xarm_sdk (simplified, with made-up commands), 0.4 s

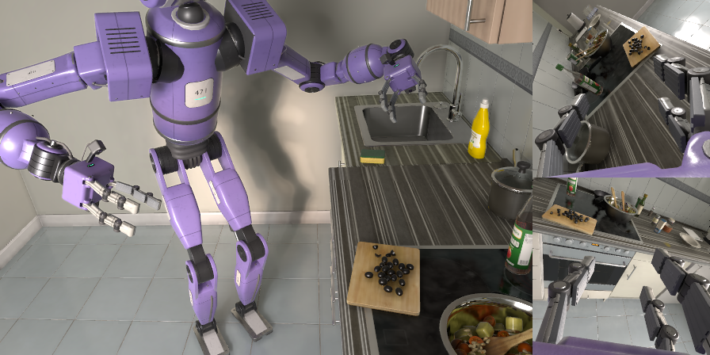R 466 -299 227, 77 55 -32, 62 -76 18, 67. L 412 492 250, 70 -60 -39, -71 -52 -48, 87. Camera 1236 -402 670, -78 40 -48, 49 87 -8
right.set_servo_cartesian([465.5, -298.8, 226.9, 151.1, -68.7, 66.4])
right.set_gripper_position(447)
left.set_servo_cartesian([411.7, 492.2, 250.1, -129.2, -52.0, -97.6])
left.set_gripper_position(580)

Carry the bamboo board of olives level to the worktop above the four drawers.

right.set_servo_cartesian([509.1, -246.5, 216.6, 122.2, -63.6, 113.4])
right.set_gripper_position(71)
left.set_servo_cartesian([453.1, 433.7, 234.4, -129.0, -41.7, -105.8])
left.set_gripper_position(121)
